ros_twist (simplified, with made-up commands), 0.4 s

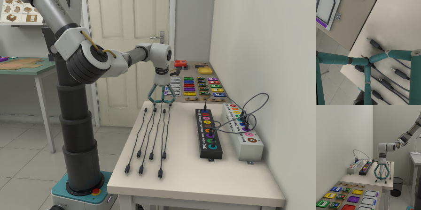R 371 200 4, -5 36 -93, 15 -92 -36, 6, tips 0 -7 162, 9 3 167, -10 4 167. Base. Camera 611 -817 426, -23 90 -38, 97 25 0

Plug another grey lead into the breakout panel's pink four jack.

twist: {linear: {x: -0.001, y: 0.000, z: 0.015}, angular: {x: 0.00, y: 0.00, z: 0.00}}
gripper: {position: 0.000}
thumb: {thumb_x: 0.000, thumb_y: 0.000, thumb_z: 0.000}
index: {index_x: 0.000, index_y: 0.000, index_z: 0.000}
middle: {middle_x: 0.000, middle_y: 0.000, middle_z: 0.000}
cmd_vel: {linear: {x: 0.000, y: 0.000}, angular: {z: 0.000}}
